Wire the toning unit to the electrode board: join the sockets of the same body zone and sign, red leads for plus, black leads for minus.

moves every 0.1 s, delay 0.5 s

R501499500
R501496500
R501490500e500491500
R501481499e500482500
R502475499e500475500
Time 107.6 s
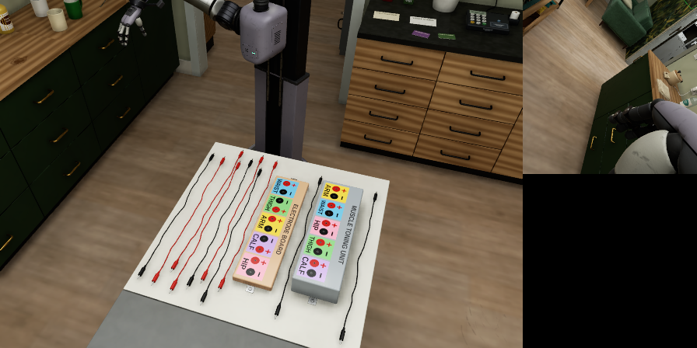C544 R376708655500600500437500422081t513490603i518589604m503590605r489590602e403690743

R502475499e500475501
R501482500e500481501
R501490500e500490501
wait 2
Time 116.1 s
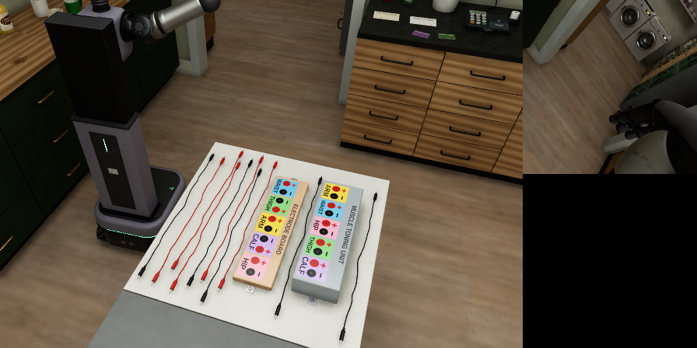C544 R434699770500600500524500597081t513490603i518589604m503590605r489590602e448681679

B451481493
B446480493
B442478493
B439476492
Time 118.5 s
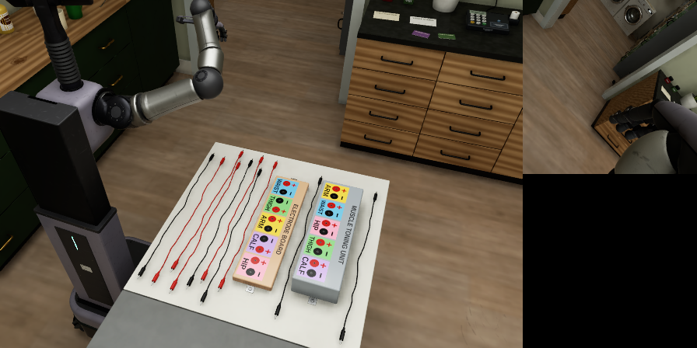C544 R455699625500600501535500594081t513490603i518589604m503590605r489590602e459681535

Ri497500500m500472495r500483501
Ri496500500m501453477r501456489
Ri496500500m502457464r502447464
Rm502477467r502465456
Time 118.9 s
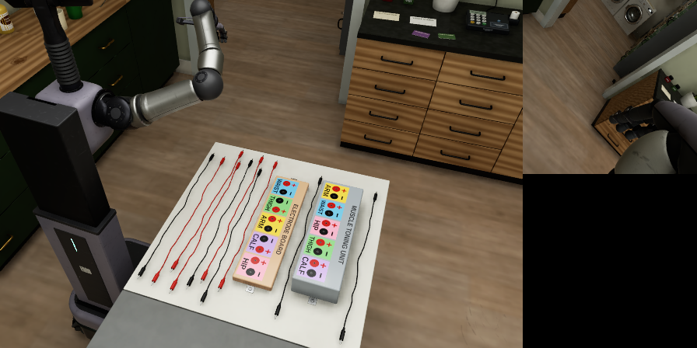C544 R456699625500600500535500594081t513490603i518589604m503590605r489590602e459681532

Rm501493481r501488466
Rm500498493r500500487
Rm500499495r500500495
hold
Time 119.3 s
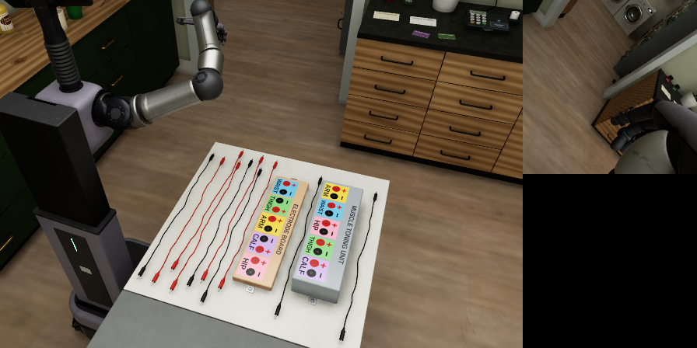C544 R456699624500600500535500594067t513490603i514589604m503550592r490557598e459681532

R499500500500501500500
R501502500500503500500
R504505501499506501500
R507509501499509501500
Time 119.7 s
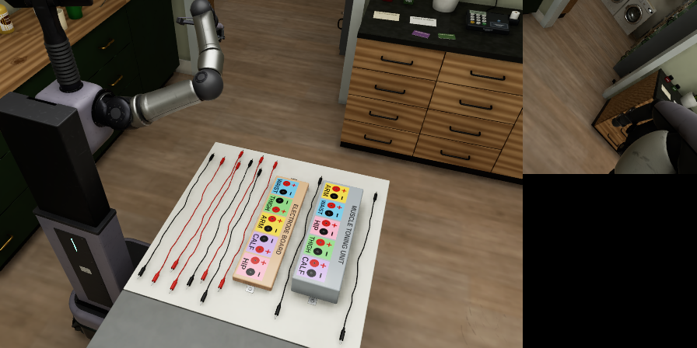C544 R456699624500600500535500594061t513489603i513589604m505537565r491534558e459681532

R511514501498513501500
R514517501498516501500
R517521500499520501500e500499501
R521524500499524501500e499498501
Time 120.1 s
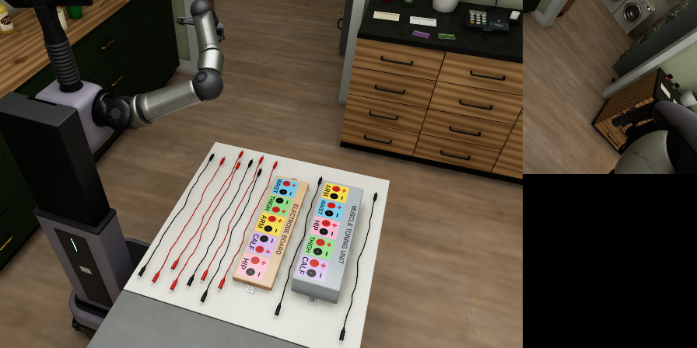C544 R456700624499600500536500593061t513489603i513589604m505536562r491534556e459681532

R525527498500527500500e499498501
R528530497500530499500e499499502
R532532494502533498500e500500503
R535534492503535496500e500500503
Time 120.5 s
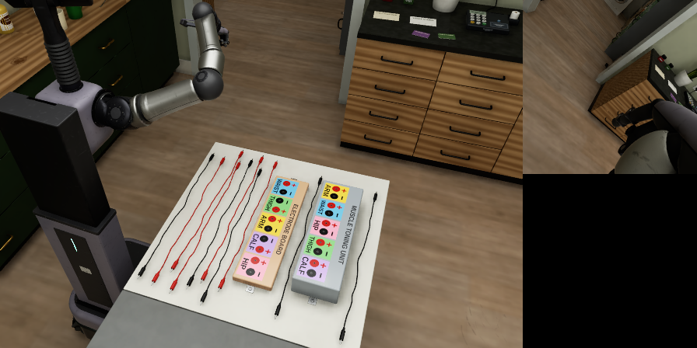C544 R460704625498600498549503587061t513489603i513589604m505536562r491534556e459681533

R539535489505537494500e500500503
R541535486507538492500e500499503
R544533482509539489500e500499503
R546531478512539487500e500499502
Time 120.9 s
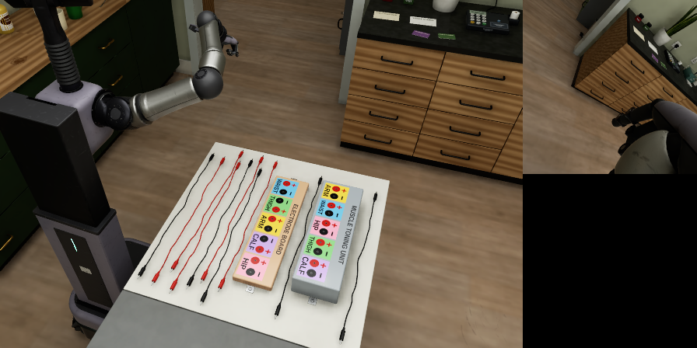C544 R468714624497600499573503568061t513489603i513589604m505536562r491534556e459680533

R548529474515538484500e499499502
R549526470517536481500e499499502
R549522467519534478500e499499502
R548518464521531476500e500500502
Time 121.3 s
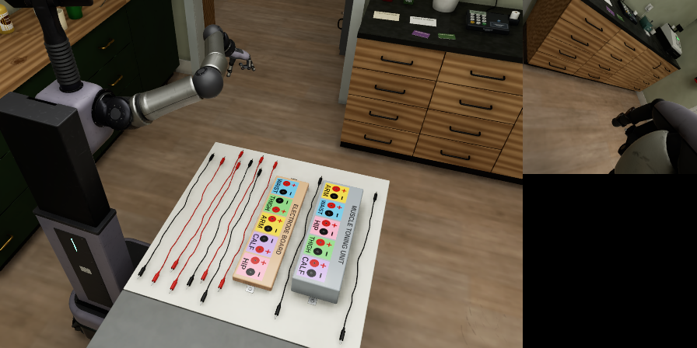C544 R482725621503600504595495532061t513489603i513589604m505536562r491534556e459680535

R546513462524528474500e500499502
R544509460526524473500e499498501
R541504458527519471500e499497501
R537500458528514471500e499498501
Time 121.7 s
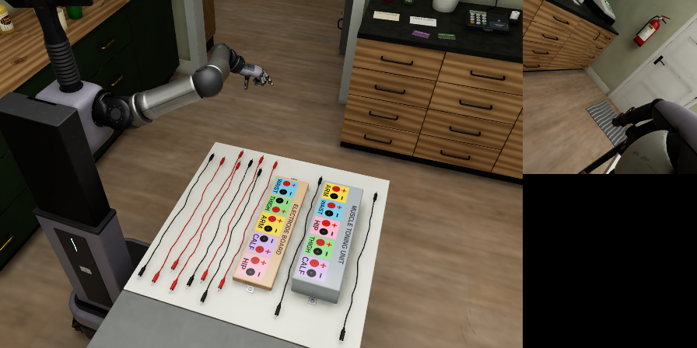C544 R498735613525596514597477488061t513489603i513589604m505536562r491534556e458680535

R533496458529509471500e499497500
R529494459529502473500e499497500
R526493461528495475500e498496499
R523495463526488479500e498496499
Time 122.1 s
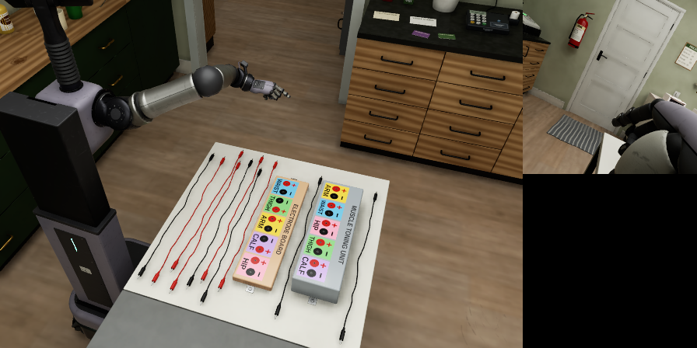C544 R515739601556579525578460452061t513489603i513589604m505536562r491534556e458680536

R521498464522482484500e498497498
R520502464515475491500e498495498
R517508462508472499500e497494497
R513514457500472507500e497493497
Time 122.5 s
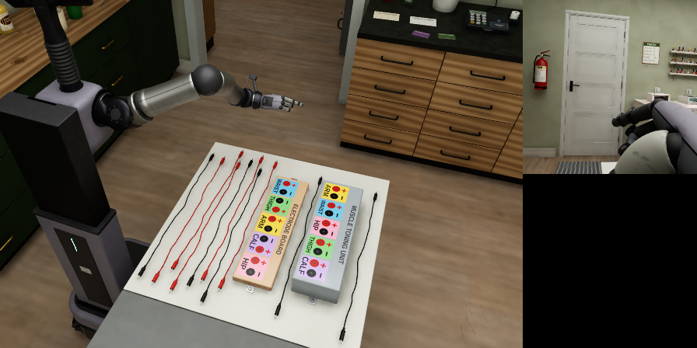C544 R527737588579547539560457432061t513489603i513589604m505536562r491534556e458679536

R509519450495475515500e496492497
R505521441491481520500e496492496
R501522433488487524500e496492497
R498520425486494526500e496492497
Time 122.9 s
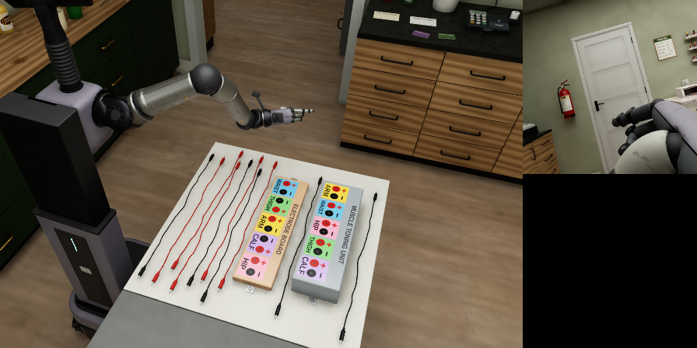C544 R535736577574522564567462436061t513489603i513589604m505536562r491534556e457677535

R495516420484499526500
R493510417483505525500
R490505416482509523500
R489499417483512521500
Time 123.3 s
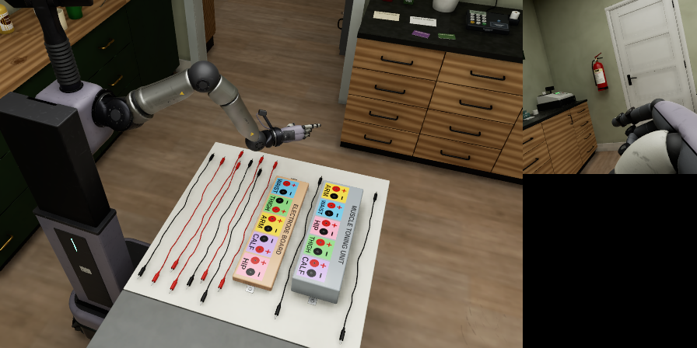C544 R537743561550535579586471459061t513489603i513589604m505536562r491534556e456675534

R487494420483514518500
R486491425484515515500e496494498
R486487432485515512500e496494497
R487486441487514510500e496494497
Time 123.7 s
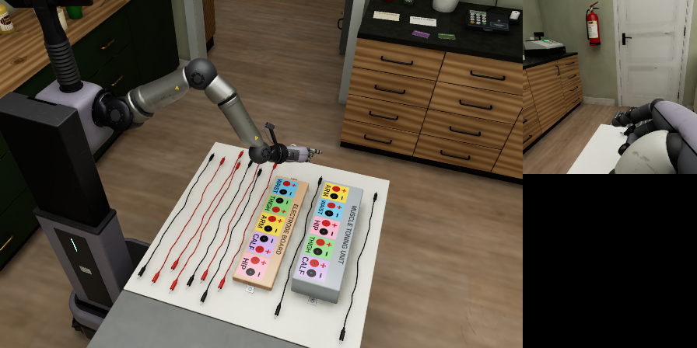C544 R536749535535560572592490463061t513489603i513589604m505536562r491534556e455672533

R488486450489512507500e498496498
R490487460491510505500e499498499
R492489471493507504500e499499499
R494492482496505503500
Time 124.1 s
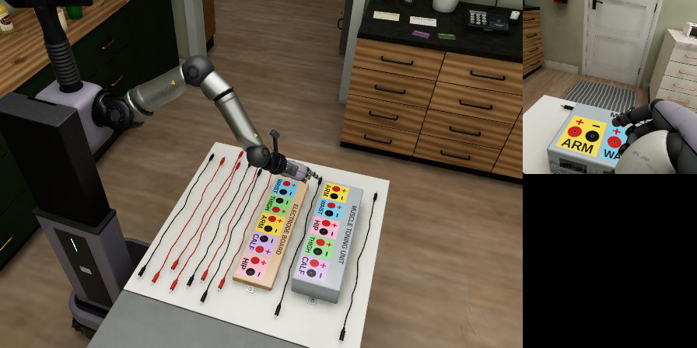C544 R532748508530579554587500450061t513489603i513589604m505536562r491534556e453669533

R496495491
R498497497499501500500
hold
hold
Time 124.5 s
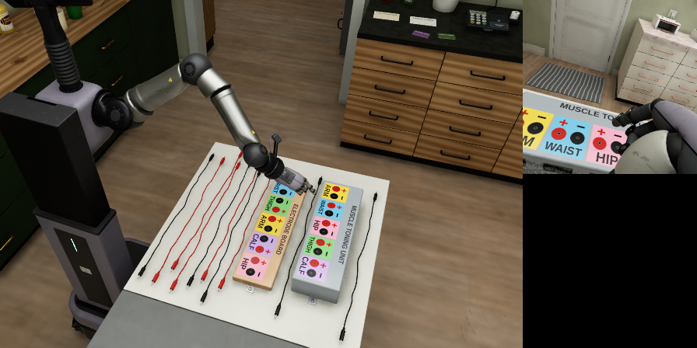C544 R528744491530587540579501439061t513489603i513589604m505536562r491534556e452668532

hold
hold
hold
hold
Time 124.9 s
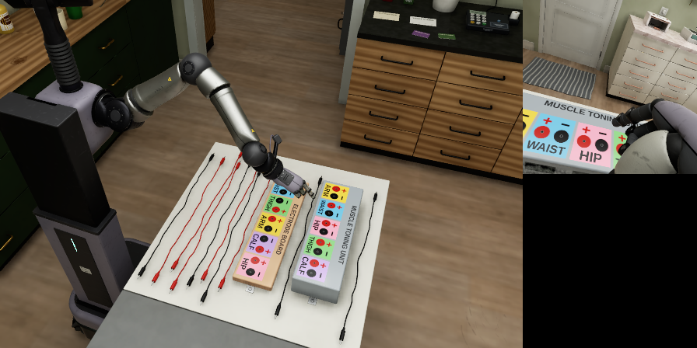C544 R527743488530588537577500437061t513489603i513589604m505536562r491534556e452667532

R498499501
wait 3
R504500511t500503501i500494501
R510502523t500509500i500487495
R517505539t500511496i500485489
R522507550t500511492i500488487
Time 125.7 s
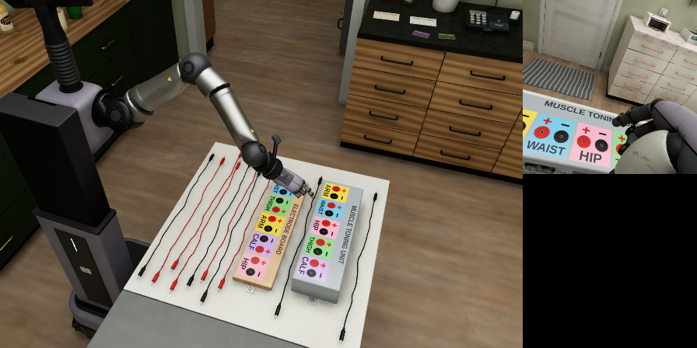C544 R527743488530588537578500437061t513489603i513589604m505536562r491534556e451667532

R526509557500499500500t500512487i500490491
R528509561t500512490i501489497
R528510562500499500500t500512494i501490500
R528510562500499500500t501510497i501490500
R528510562500499500500t502511499i501495500
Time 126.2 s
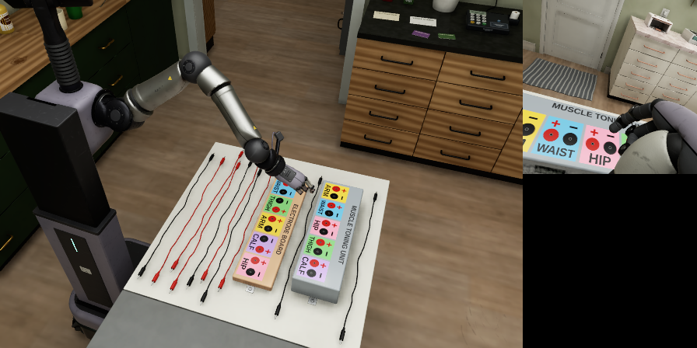C544 R530744493530588537578500437045t513498604i513575600m505536562r491534556e451667535

R528512561500498500500t501505500i501497499
R526521558t500510497i502488494m500500498r500500498
R522532551t500499500i500499500m500501500r500500499
R515541537t500500501m500500501e512538511
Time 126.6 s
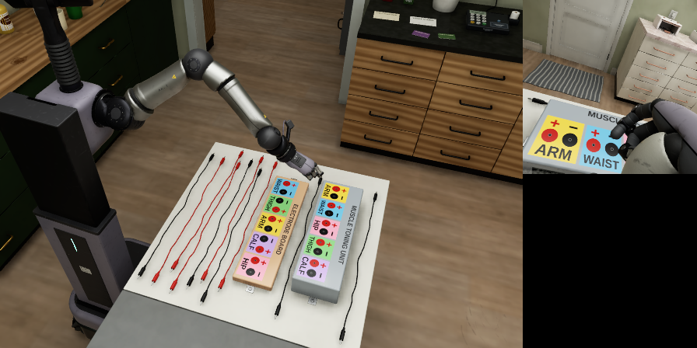C544 R539747512529588537578500437024t513513591i514561592m505536562r491534556e452669542

R509545522t500502499i500498500m500500501e512533499
R504540510t502515493i503486492m500500498r500500498
R501531503t501500500i499502501m501500500r500500501
R499519500t500496502i498507503m500500501
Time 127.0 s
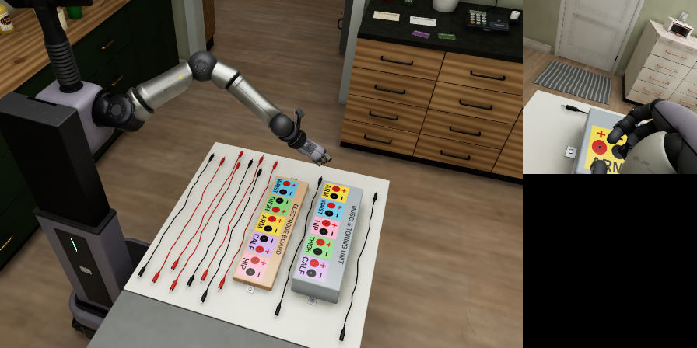C544 R548751532529588537579500439009t514523590i515554590m505536562r491534555e455677551

R499509500500499500500i498510505
Ri499504501
hold
hold
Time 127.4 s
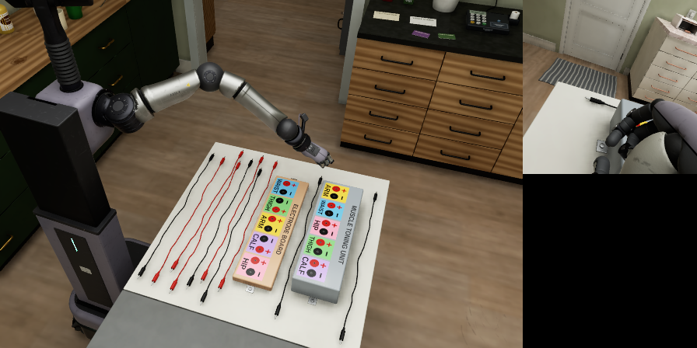C544 R553765542528588537579500439002t515528588i517548588m505536562r491534554e458689554

hold
hold
R498499499
hold
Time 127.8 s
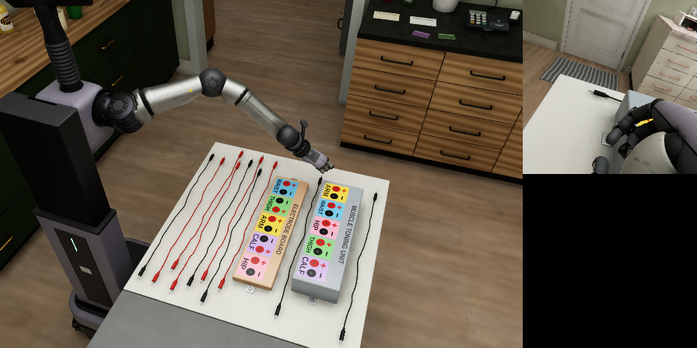C544 R553770542528588537580500439009t515524590i515555592m505536563r491534556e460692552

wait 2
R499513502t500498500i500501500
R499529505
R500544508e509529482
R500550508500500499500
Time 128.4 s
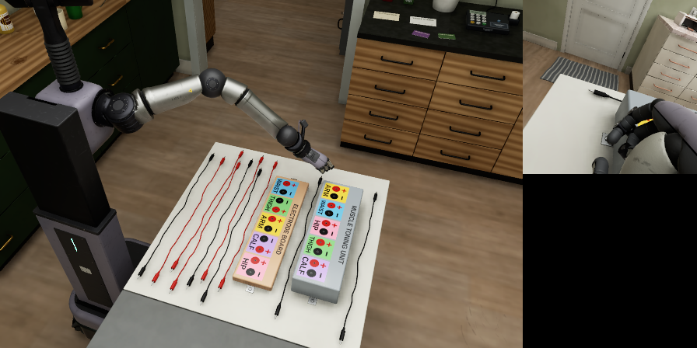C544 R553770542528588538580500440009t515524590i515555592m505536563r491534556e460691552

R500544506
R499535504500501499500
R498525503
R498518502
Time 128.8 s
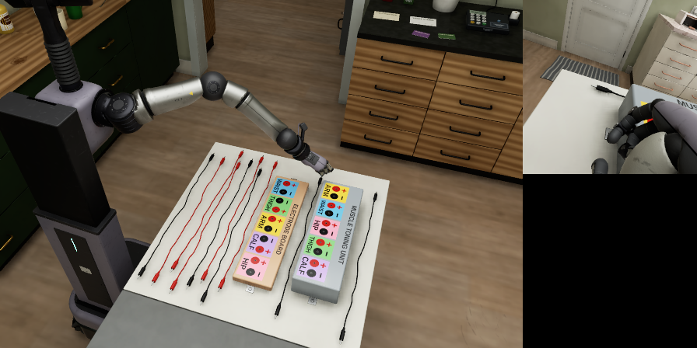C544 R553776543528588537580500440011t514523590i515556592m505536563r491534556e460694551

hold
hold
hold
R498499500
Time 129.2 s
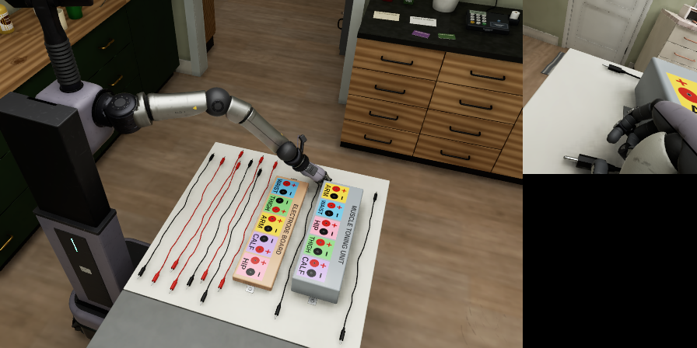C544 R553790545528588537579500439011t514522590i515556592m505536563r491534556e463704545

hold
hold
hold
R498500500e501500492
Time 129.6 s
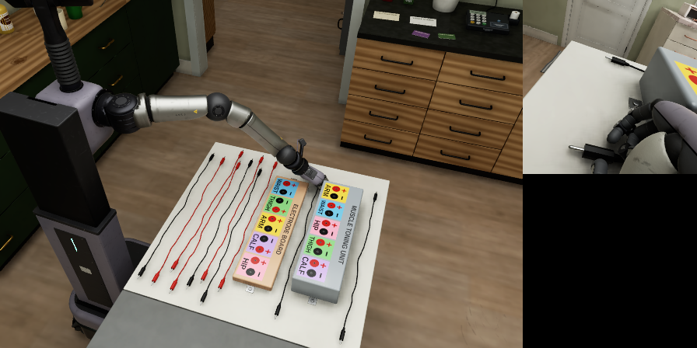C544 R553794545529588537579500439011t514522590i515556592m505536563r491534556e463709545

R498502500e501502489
R498503500e500503490
R498503500
R498503500
R498503500
R498504500
R498499500i499501500
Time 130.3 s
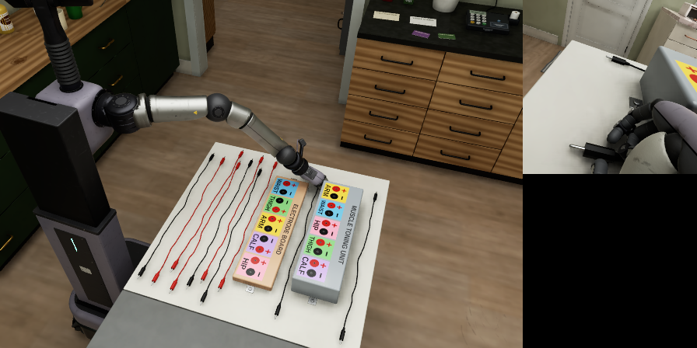C544 R553794545529588537579500439011t514522590i515556592m505536563r491534556e463709544

hold
Rt499499501
Ri499501501
hold
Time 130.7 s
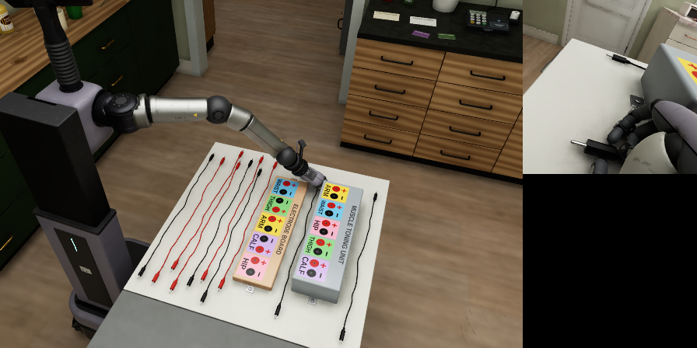C544 R553795545529588537579500439011t515522590i515556591m505536563r491534556e463711543

hold
hold
hold
R499499500e500501495
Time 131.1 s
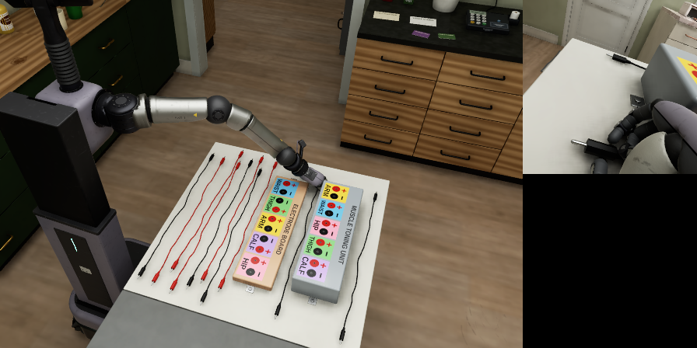C544 R553795545529588537579500439012t515522590i514557591m505536563r491534556e463710543

hold
hold
hold
hold
hold
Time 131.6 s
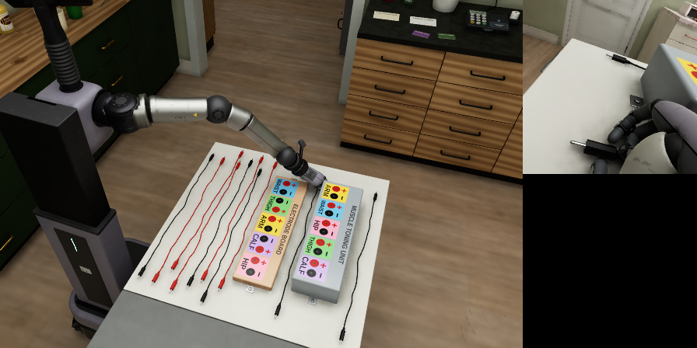C544 R553795545529588537579500439012t514522591i514557592m505536563r491534556e463710543

Rt500505500i500495500
hold
Ri501495500
Ri501495500
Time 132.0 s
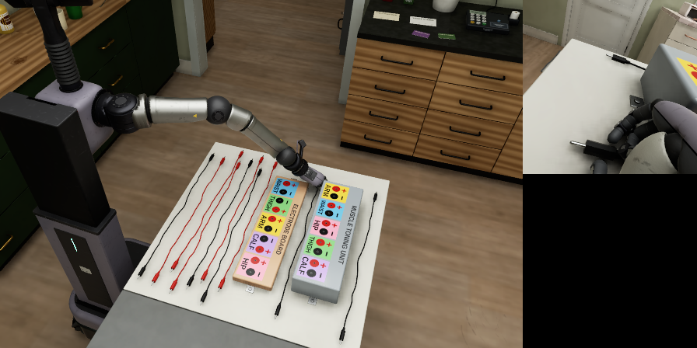C544 R553795545529588537579500439012t514522591i514557592m505536563r491534556e463710542

Ri501495500
Rt500502500i500495500
Rt500498499i500499499
Rt501509495i502490494m500500498r500500499
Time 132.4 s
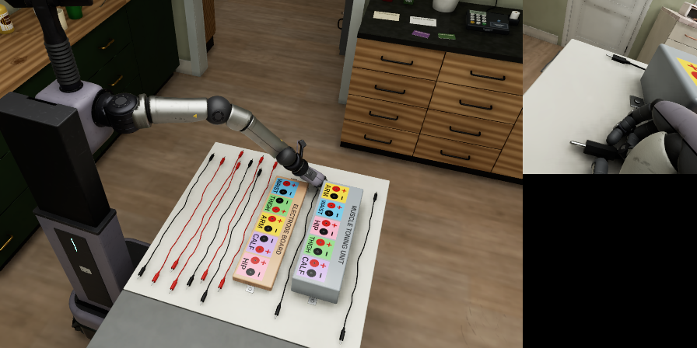C544 R553795545529588537579500439008t514525591i515554592m505536563r491534556e463710542

Rt502519489i504481487m500500497r500500497
Rt503520489i504481487
Rt502515492i502487492m500500497
Rt502511495i502491495r500500498
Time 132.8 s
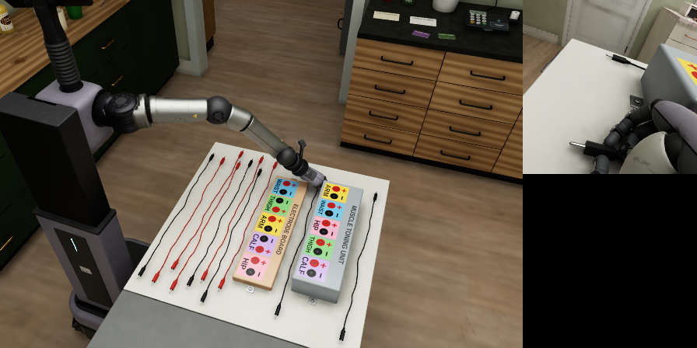C544 R553795545529588537579500439004t514527591i515549592m505536563r491534556e463710542

Rm500500497r500500498
Rr500500498
hold
Rm500500497r500500498
